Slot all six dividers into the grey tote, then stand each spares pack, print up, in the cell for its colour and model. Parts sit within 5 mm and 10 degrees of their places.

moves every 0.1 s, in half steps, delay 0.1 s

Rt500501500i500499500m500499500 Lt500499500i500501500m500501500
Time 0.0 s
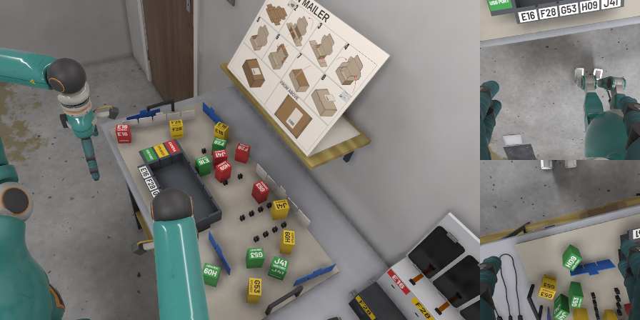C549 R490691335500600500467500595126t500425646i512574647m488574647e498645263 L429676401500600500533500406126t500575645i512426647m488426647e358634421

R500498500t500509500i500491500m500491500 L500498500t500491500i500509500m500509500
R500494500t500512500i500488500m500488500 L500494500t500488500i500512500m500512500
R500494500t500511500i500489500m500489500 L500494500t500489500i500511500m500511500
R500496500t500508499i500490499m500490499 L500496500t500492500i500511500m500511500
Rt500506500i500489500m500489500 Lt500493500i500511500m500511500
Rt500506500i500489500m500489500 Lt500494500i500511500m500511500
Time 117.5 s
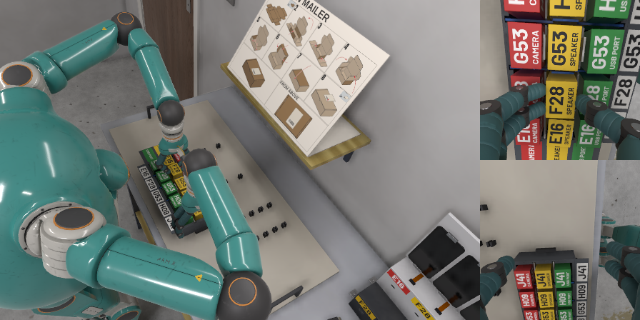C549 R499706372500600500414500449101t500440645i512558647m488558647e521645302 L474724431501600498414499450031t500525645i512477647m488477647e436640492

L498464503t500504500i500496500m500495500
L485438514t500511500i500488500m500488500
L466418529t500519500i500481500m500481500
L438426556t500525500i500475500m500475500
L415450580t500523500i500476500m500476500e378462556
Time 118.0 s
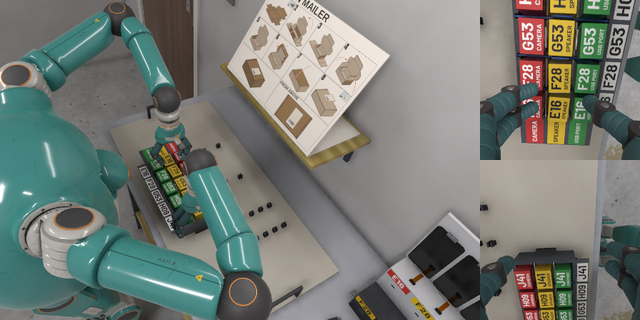C549 R499706372500600500414500449101t500440645i512558647m488558647e521645302 L471712435501600498414500450054t500537645i512465647m488465647e429633495

L406476588e367478551
L410492584e367490539
L433500562501500503500t500502500
L458498540
L482502519
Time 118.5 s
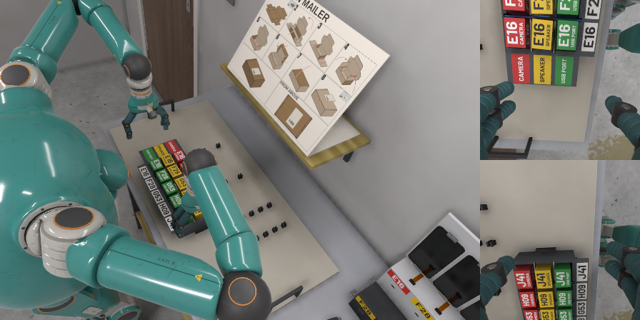C549 R499705373500600500414500449101t500440645i512558647m488558647e521645302 L449705455501600498414500450100t500559645i512442647m488442647e397628507

hold
hold
hold
hold
hold
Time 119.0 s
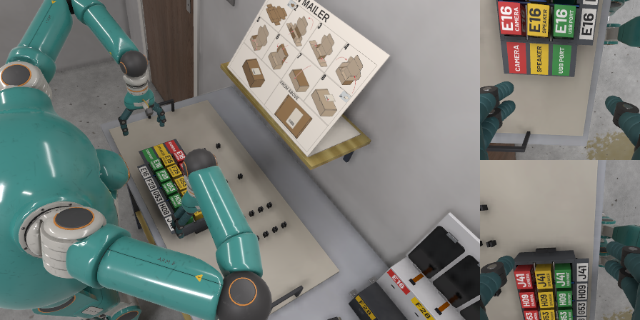C549 R499706372500600500414500449101t500440645i512558647m488558647e521645302 L447705458500600498414500450100t500559645i512442647m488442647e393628507

L500500500
hold
hold
hold
hold
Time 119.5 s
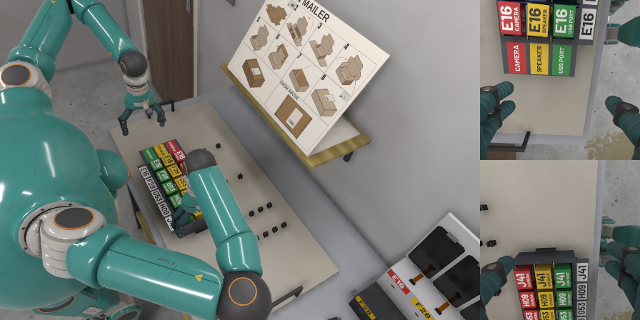C549 R499706372500600500414500449101t500440645i512558647m488558647e521645302 L447705458500600499414500450100t500559645i512442647m488442647e393628507

hold
hold
hold
hold
hold
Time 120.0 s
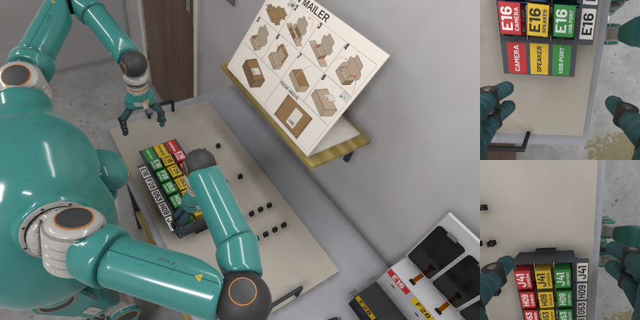C549 R499706372500600500414500449101t500440645i512558647m488558647e521645302 L447705458500600499414500450100t500559645i512442647m488442647e393628507

done
